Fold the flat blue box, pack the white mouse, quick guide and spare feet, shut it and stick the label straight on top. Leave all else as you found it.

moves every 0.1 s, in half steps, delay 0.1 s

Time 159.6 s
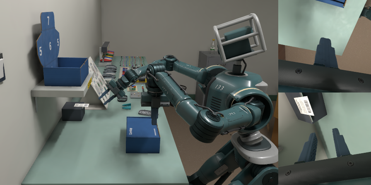C517 R446628612422562492562578501032e548583660 L521612503500600500600500504000e558587445

hold
hold
hold
R480524508500500516500
R462544514498500530496
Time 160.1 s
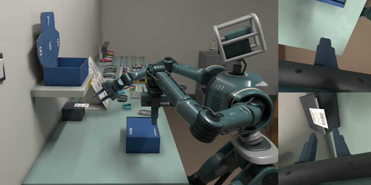C517 R441628615418556497556583503032e547585660 L521612503500600500600500504000e558587445

R454546514498500526500
R456530506498500516500e482532478
R456518500500500508500
R460514500
R476506500
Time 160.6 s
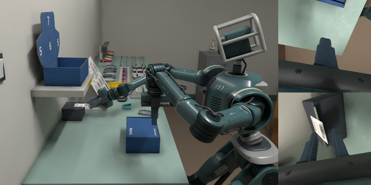C517 R429637617409542496542591502028e542594654 L521612503500600500600500504000e558587445

R492502500
hold
R500500500500500500472
hold
hold
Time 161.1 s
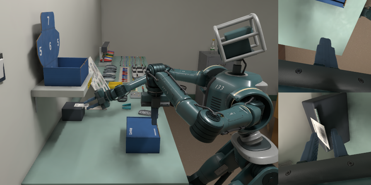C517 R427637617409542496542591502018e542594653 L521612503500600500600500504000e558587445

hold
hold
hold
hold
hold
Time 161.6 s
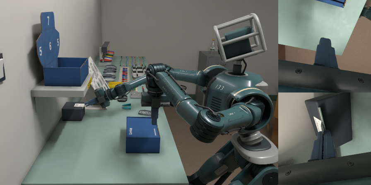C517 R427636617409540496540591502000e542594653 L521612503500600500600500504000e558587445

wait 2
R508498500500500494500
R514482500500500492500
R520464500500500492500
R520456502
R516462502500500494500
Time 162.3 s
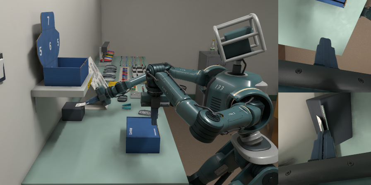C517 R429631617410544496544590501000e544589655 L521612503500600500600500504000e558587445

R514464500500500494500
R510474500
hold
hold
hold
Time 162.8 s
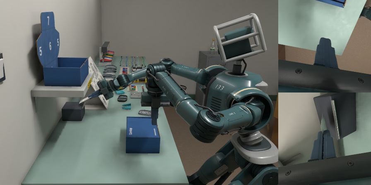C517 R432625617412547496547588501000e545585657 L521612503500600500600500504000e558587445

R538494478500500496500 L494502512e494492508
R576488458502500492500 L486504526e490480514
R592484450502500490500 L484504532e488470520
R592486450500500490500e522474520 L484502532e488470522
R594486448500500490500 L484504532e488472522
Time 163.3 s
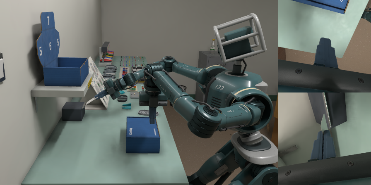C517 R447622609414552497552586502000e550581662 L518613508500600500600500504000e555582448

R594484450500500490500 L484504532e488474522
R592486450500500490500 L484504530e486482524
R592488450500500490500 L484504530
R594486448500500488500 L484504532
R594486448500500488500 L484504532
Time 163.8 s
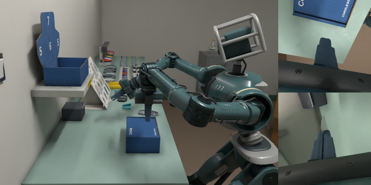C517 R472619596419559497559581502000e553575663 L514614517500600500600500504000e551578455

R592488446500500486500 L484504530
R588490442500500486500e488466470 L482504530
R580494436502500494500 L482504530
R570498428502500504500 L484506532
R552504416500500512500 L484506532
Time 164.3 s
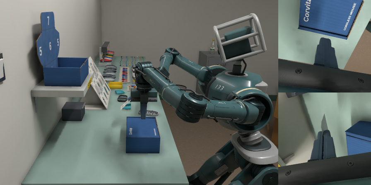C517 R495616581424565497565576503000e549568654 L509615525500600500600500504000e546578463

R536508408498500516500e452486404 L484504530
R532508404498500518500e454488392 L484504530
R536506404500500518500e460490382 L484504530
R538506406500500518500 L484504532
R536508412498500520500 L484504532
